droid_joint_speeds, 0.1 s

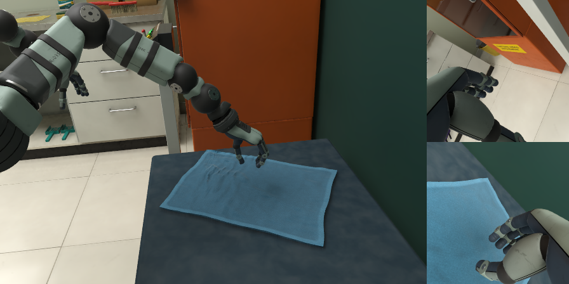R joints 119 3 -49 95 -10 -8 60, 464 -559 93, 1 0 -100, 22 -98 0, 28, tips 12 19 104, 18 59 105, 3 60 105, -10 60 102. L joints 137 -4 69 101 66 -6 15, 465 -59 227, 0 0 -100, -100 0 0, 81, tips 13 10 103, 18 -89 104, 3 -89 105, -11 -90 102. Torso joints 517. Camera -308 -758 581, 82 31 -48, 32 -94 -7

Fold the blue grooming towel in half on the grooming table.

[0.00, 0.47, -0.21, -0.11, -0.05, 0.05, -0.16, 0.65, 0.000, 0.000, 0.000, 0.000, 0.000, 0.000, 0.000, 0.000, 0.000, 0.000, 0.000, 0.000, 0.00, 0.01, 0.00, 0.01, 0.00, 0.00, 0.00, 0.00, 0.000, 0.000, 0.000, 0.000, 0.000, 0.000, 0.000, 0.000, 0.000, 0.000, 0.000, 0.000, 0.001]
